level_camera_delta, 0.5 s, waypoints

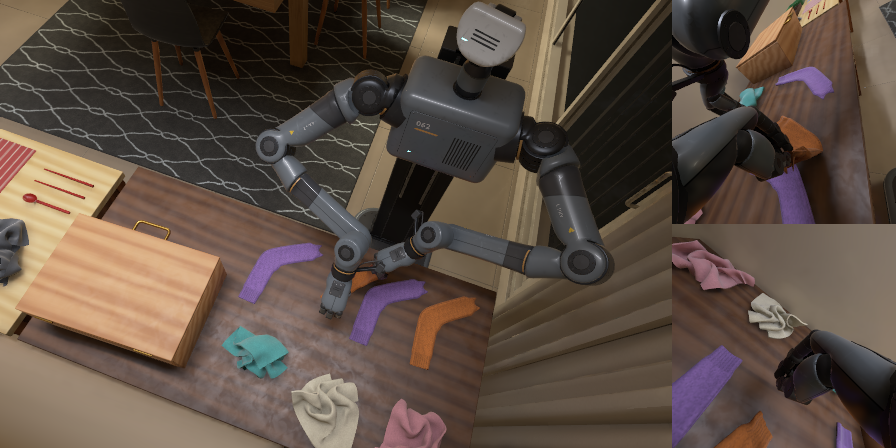R 92 1167 323, 0 100 0, -36 0 -93, 0, tips 17 45 121, 24 55 125, 6 51 124, -13 51 121. L 232 1168 454, 0 100 0, 95 0 31, 0, tips 17 -45 120, 25 -58 125, 6 -57 124, -13 -51 121. Base. Camera 2074, 7 89 45, 100 -8 0

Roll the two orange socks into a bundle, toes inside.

R500499500500500500500t500499501i500497499m500499500r500500500 L500499500500500500500t503478489i498519492m500508496r500500500
